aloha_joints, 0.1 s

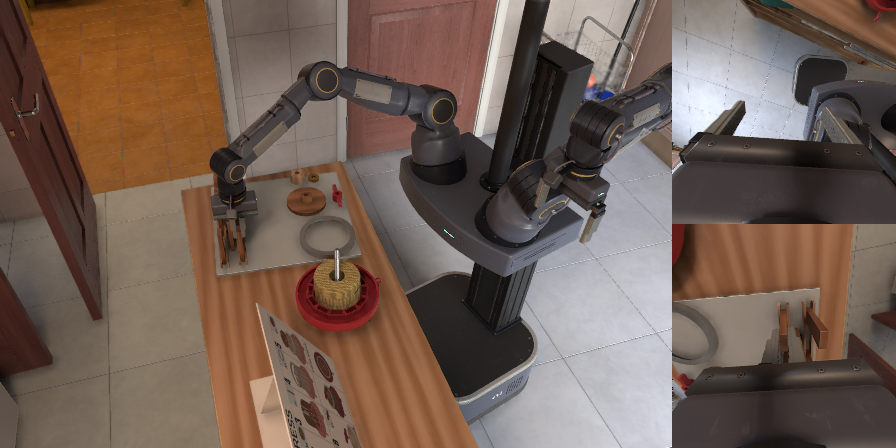R joints 7 63 12 50 -33 70 -59, 650 -229 111, 0 0 -100, 94 -35 0, 10. L joints -4 -33 -10 110 -25 100 -10, 180 360 404, 0 0 -100, 0 -100 0, 110. Torso joints 531. Base. Camera 1014 874 1233, -37 -62 -69, -85 52 0
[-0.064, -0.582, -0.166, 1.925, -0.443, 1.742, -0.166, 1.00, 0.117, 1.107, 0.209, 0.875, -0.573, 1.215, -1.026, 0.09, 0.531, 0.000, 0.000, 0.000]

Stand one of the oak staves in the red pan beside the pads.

[-0.064, -0.583, -0.166, 1.925, -0.443, 1.742, -0.166, 1.00, 0.114, 1.099, 0.209, 0.877, -0.571, 1.222, -1.024, 0.00, 0.531, 0.000, 0.000, 0.000]
